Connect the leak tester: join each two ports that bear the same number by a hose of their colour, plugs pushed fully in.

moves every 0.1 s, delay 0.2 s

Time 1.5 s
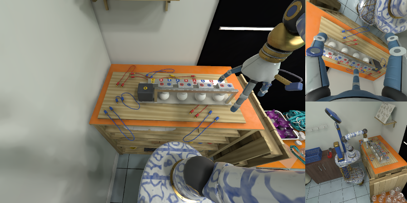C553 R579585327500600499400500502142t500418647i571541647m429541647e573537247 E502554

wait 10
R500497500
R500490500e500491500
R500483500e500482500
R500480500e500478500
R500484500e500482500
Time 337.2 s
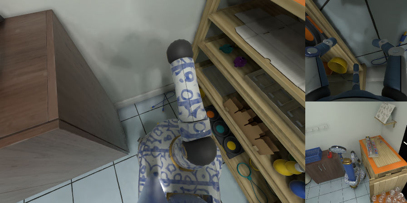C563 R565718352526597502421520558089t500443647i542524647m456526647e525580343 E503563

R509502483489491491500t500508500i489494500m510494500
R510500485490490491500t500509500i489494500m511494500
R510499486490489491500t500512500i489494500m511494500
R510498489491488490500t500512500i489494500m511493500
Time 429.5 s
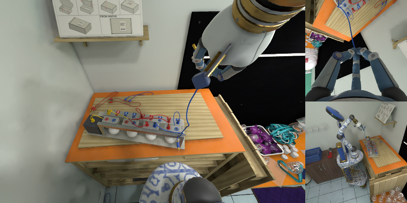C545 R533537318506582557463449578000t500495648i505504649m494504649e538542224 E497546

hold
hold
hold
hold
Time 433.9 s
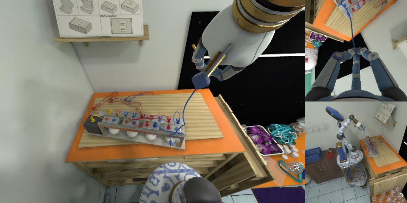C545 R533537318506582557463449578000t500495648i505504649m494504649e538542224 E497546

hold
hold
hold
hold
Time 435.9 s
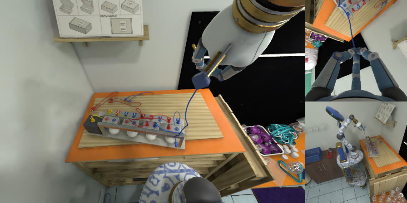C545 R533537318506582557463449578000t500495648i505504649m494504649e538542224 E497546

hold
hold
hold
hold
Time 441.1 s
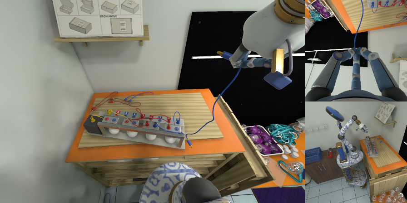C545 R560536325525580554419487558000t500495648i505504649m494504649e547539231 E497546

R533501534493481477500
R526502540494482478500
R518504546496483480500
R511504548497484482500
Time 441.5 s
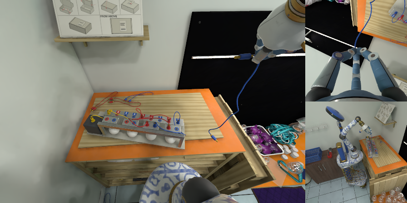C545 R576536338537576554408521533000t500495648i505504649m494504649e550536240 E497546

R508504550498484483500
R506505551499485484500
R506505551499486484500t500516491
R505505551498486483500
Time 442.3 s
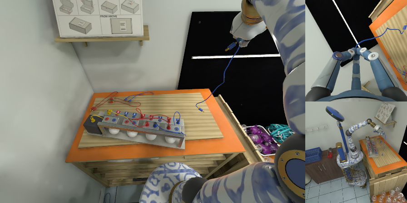C545 R583540382544560566426566489000t500495648i505505649m494504649e543531267 E497546

R506504551498488482500
R507505551497489482500
R506506550497490483500
R505508548497491484500
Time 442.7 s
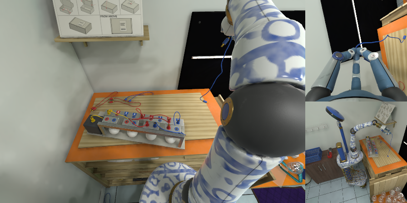C545 R586542404546552572449582473000t500495648i505505649m494504649e535533286 E497546

R505514540497494487500
R504519531496498492500
R502522521496502497500
R500524512496505500500
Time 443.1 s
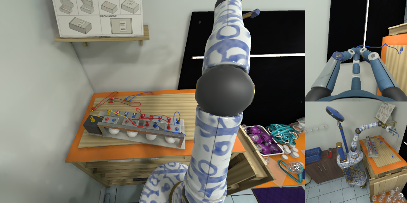C545 R588547422549547574471588463000t500495648i505505649m494504649e533540303 E497546

R497525506496506502500
R495525504496507503500
R492526502496507504500
R488526501496507504500
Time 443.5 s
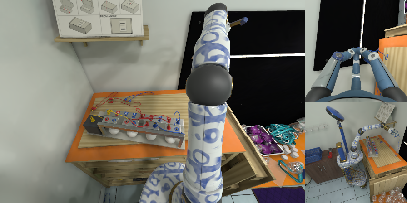C545 R587558427553552567468586460000t500495648i505505649m494504649e531544310 E497546

R484526499496507504500e486508510
R480525498496507505500e485508508
R477525497495506505500e486507506
R479522497496505504500
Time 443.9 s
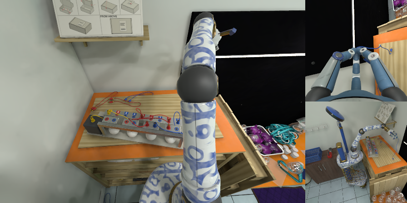C545 R581569427557559558458581459000t500495648i505505649m494504649e525547314 E497546

R487514498498504502500
hold
hold
hold
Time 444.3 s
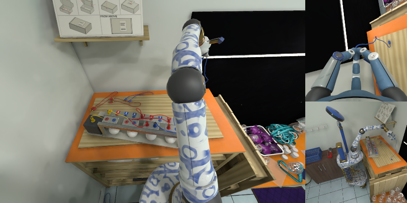C545 R574577426558563551452577459000t500495648i505505649m494504649e521549315 E497546

hold
hold
hold
hold
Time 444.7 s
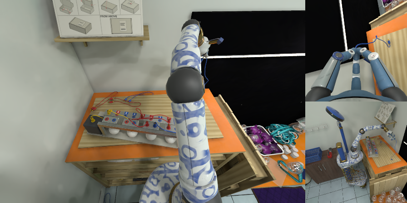C545 R574577426558564551452577459000t500495648i505505649m494504649e521549315 E497546

R489511498498502502500
R479523497497504504500
R475529496497505504500
R475530495497505505500
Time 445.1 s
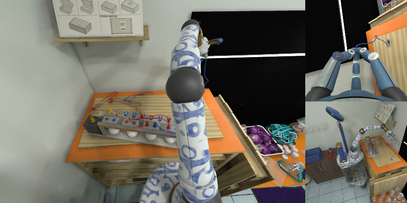C545 R571581425558566549449575458000t500495648i505505649m494504649e519549316 E497546

R475532495496505505500
R476533496496504505500
R475533495497504505500
R475532494497504505500
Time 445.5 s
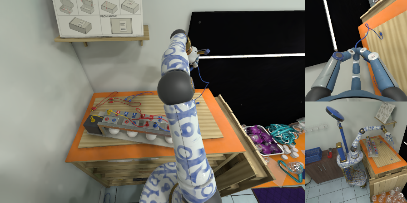C545 R560595423556572541441570459000t500495648i505505649m494504649e514552317 E497546

R475533495497504505500
R475534496497504504500e486511505
R475534495497504504500e485511505
R476532494497504505500e488510505
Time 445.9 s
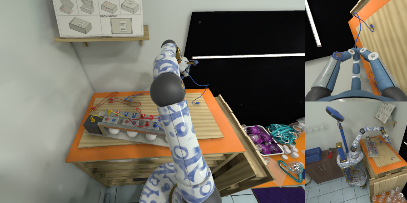C545 R549609420554577535434564460000t500495648i505505649m494504649e508556318 E497546

R478532495497503505500
R478533496497503504500
R479533496498503504500
R481533496498503504500
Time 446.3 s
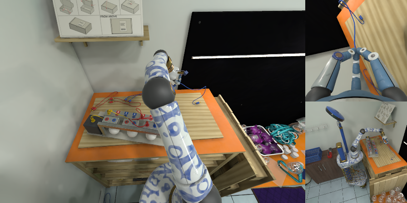C545 R539624418551581528429558461000t500495648i505504649m494504649e503560320 E497546

R483533496498502504500
R482533497498502504500
R483533497499502504500
R483532497499502504500
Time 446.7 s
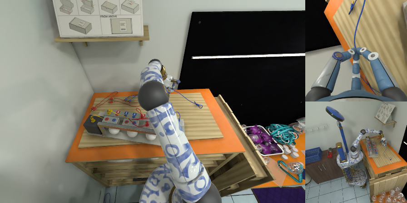C545 R531639416547585524424553462000t500495648i505504649m493504649e500565323 E497546

R483532496498502504500
R483533496498502504500m521487485e491516506
R484532497498502503500
R484531497499502503500
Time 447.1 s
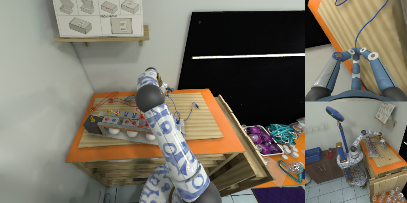C545 R523654414543588520420548463000t500495648i505504649m494504649e497572326 E497546

R488527497499501503500
R492522498
R495518499
R496516499500500501500
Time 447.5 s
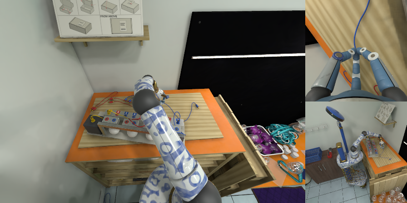C545 R517666413541590517418544464000t500495648i505504649m494504649e494577328 E497546

R497515499
R498513499500500501500
R498511499
R498507499499500501500
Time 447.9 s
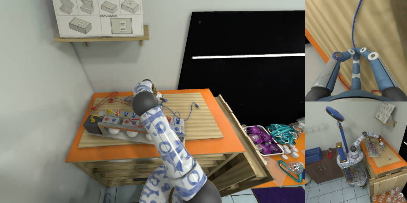C545 R515674412540590517417543464000t500495648i505504649m494504649e494581329 E497546

R499503500
hold
hold
hold
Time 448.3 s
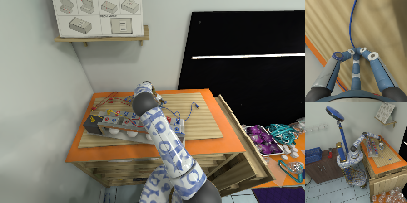C545 R514676412539591516417542464000t500495648i505504649m494504649e494582330 E497546

hold
hold
hold
hold
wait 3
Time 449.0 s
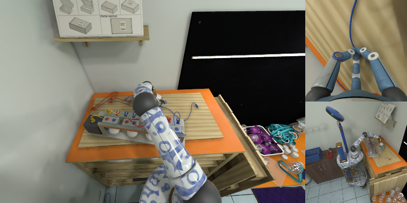C545 R514676412539591516417542464000t500495648i505504649m494504649e494582330 E497546

hold
hold
hold
hold
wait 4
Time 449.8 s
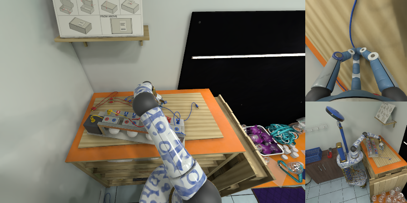C545 R514676412539591516417542464000t500495648i505504649m494504649e494582330 E497546

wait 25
Rt500515492i480487486m520488486
Rt500507495i489492491m512493491
R500499500t500494498i503500496m498500496
Rt500487499i510505498m491505498
Ri511506499m490506499
hold
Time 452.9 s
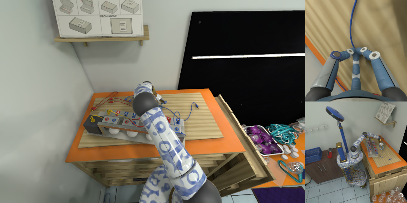C545 R514676412539591516417542464004t500489646i508505646m491505646e494582330 E497546

Rm496502500
Ri501500500m499500500
Rt500496500i503502500m497502500
Rt500494500i505503500m495503500
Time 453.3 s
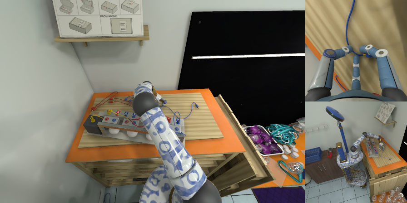C545 R514676412539591516417542464021t500482647i516509646m484509646e494582330 E497546

R501499500
hold
R500499500t500498500i502501501m498501501
Rt500498500i502501500
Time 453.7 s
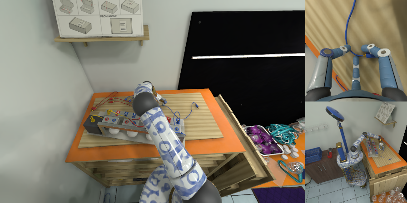C545 R514676412539591516417542464034t500475647i521512647m479512647e494581330 E497546

R500499500t500497500i502501500m497501500
R500498500i502501500m498501500
R500496500t500497500i503502500m497502500
R500493500t500497500i503502500m497502500
R500488500
R501481500500499500500
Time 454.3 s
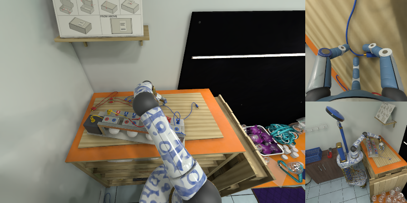C545 R514675412539591516417542464040t500472647i524514647m476514647e494580330 E497546

R501474503500497501500t500497500i503502500m497502500
R502467508499494503500t500491500i508504500m493504500
R504463513497491504500t500489500i510505500m491505500e517486501
R506461517497487505500m493504500e521488504
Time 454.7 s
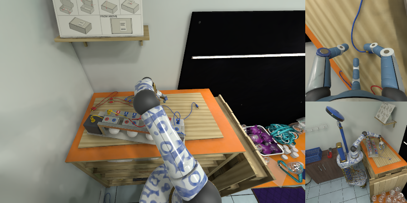C545 R515665413537591518417541461047t500469647i527516647m473516647e498574328 E497546

R505464518497486505500
R505471515498489504500i501501500
R503482510499493503500
hold
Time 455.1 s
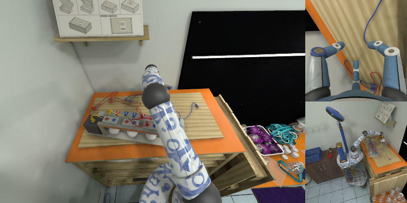C545 R516649421527594519424533445066t500459647i536520647m465520647e506570330 E497546

R500498501500499501500
hold
hold
Rt500499500i501501500m499501500
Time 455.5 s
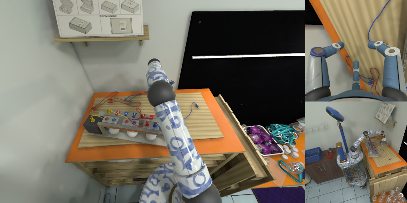C545 R517646422524595520425531441066t500459647i536521647m465520647e508570331 E497546

Rt500492502i507504502m493504502
Rt500478503i519511503m481511503
Rt500468501i529516501m471517501
Rt500472499i527516498m472516498
Rt500481497
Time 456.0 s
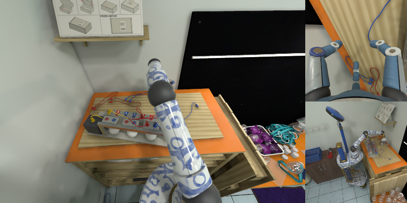C545 R517646422524595520425531441096t500443650i548528650m452528650e508570331 E497546

hold
hold
hold
R499504498499506504500t500507499i498498499m503498499
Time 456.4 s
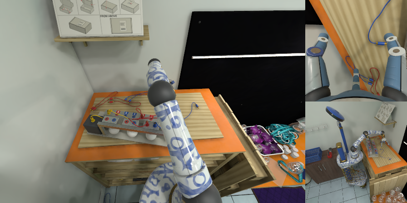C545 R517646422524595520425531441142t500418647i570541647m429541647e508570331 E497546

R498510496497513509500t500513500i493495500m508495500
R496517493495522514500i491494499m509495499
R494524490492529518500t500508500i491495500m509495500
R494526490489533519500t500506500i491495500m509495500
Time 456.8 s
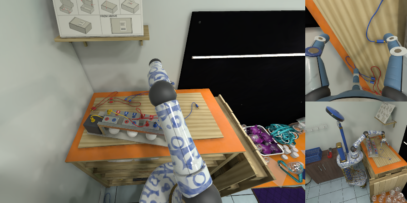C545 R516649421518597514416522451132t500428647i565537647m435537647e511572333 E497546

R495527490487535518500t500505500i490495500m510495500
R494528489484535517500t500505500i490495500m509495500
R494529489483534515500t500506500i490495500m509495500
R495532491484528511500t500507500i490494500m509494500
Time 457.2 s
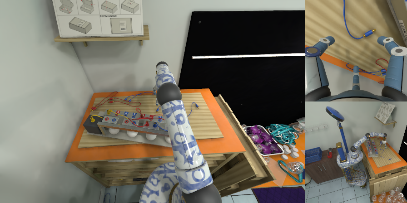C545 R512661416493600494400493499108t500436647i553531647m447531647e519582341 E497546

R497532493487519508500t500507500i490494500m510494500
R499525496493510504500t500508500i490494497m510494498
R500515499t500508500i490494492m510494493
Rt500508500i490494488m510494489
